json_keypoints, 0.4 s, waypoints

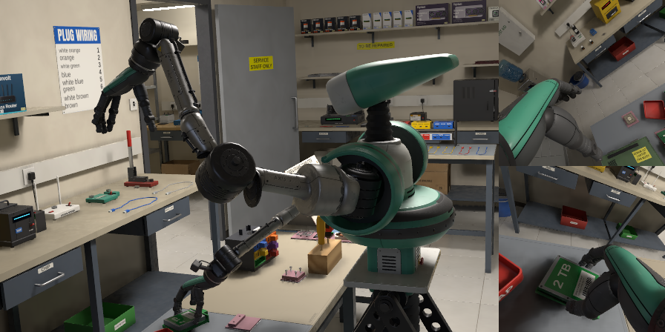R 573 -9 25, 15 26 -95, 93 -37 5, 64, tips 15 8 124, 23 86 125, 6 86 125, -10 43 56, -22 42 51. L 482 331 624, 0 0 -100, -100 1 0, 96, tips 15 12 123, 21 -106 124, 4 -106 125, -13 -107 122, -28 -104 102. Base. Camera -290 1462 763, 39 -90 -18, -92 -39 -6
{"right": {"points": [555.0, -40.6, 139.2, 534.5, 6.4, 22.9, 612.2, -24.4, 26.9], "thumb": [15.1, 7.6, 124.5], "index": [22.7, 86.2, 125.2], "middle": [6.5, 86.3, 124.8], "ring": [-10.1, 43.3, 55.8], "little": [-21.8, 41.8, 51.3]}, "left": {"points": [482.6, 331.8, 744.1, 424.5, 331.7, 624.1, 540.5, 330.7, 624.0], "thumb": [15.1, 12.0, 123.1], "index": [21.1, -105.7, 124.2], "middle": [4.0, -106.2, 125.3], "ring": [-12.5, -106.9, 121.6], "little": [-28.1, -104.4, 102.2]}, "base": [0.0, 0.0, 0.000]}

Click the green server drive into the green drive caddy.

{"right": {"points": [554.1, -40.6, 140.3, 533.5, 6.6, 24.0, 611.6, -24.4, 28.0], "thumb": [15.1, 6.3, 124.5], "index": [22.8, 87.6, 125.2], "middle": [6.5, 87.3, 124.8], "ring": [-10.4, 42.7, 55.9], "little": [-21.1, 41.0, 52.1]}, "left": {"points": [482.1, 331.0, 744.3, 423.9, 331.0, 624.4, 539.9, 331.0, 624.3]}, "base": [-0.3, 0.4, 0.000]}
